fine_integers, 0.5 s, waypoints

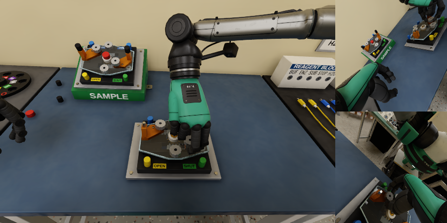R 378 -151 77, -3 1 -100, -100 9 3, 24, tips 14 27 124, 24 67 125, 6 66 125, -10 41 57, -22 42 51. L 428 204 109, 0 0 -100, -77 64 0, 21, tips 15 -28 125, 24 -65 126, 6 -64 126, -10 -40 66, -22 -39 60. Base. Head -16 32. Camera 177 -25 377, 69 -23 -69, -26 -96 6
37847,-15139,7737,21074,-23042,-414,2404,1427,2726,12425,2393,6661,12490,624,6598,12493,-1002,4089,5652,-2182,4190,5114,42799,20408,10902,13344,-28418,-68,2118,1462,-2835,12455,2405,-6459,12572,621,-6448,12559,-1011,-3999,6620,-2156,-3882,5964,0,0,0,-2728,5575

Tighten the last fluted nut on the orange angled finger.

37837,-14946,7803,29240,-10519,-264,2952,1417,2512,12423,2395,6884,12503,631,6920,12498,-1001,4032,6183,-2172,4012,5487,42808,20469,10920,13344,-28416,-53,2138,1466,-2781,12451,2403,-6463,12570,620,-6451,12556,-1019,-4022,6559,-2132,-3880,5970,0,-7,-2,-2755,5563
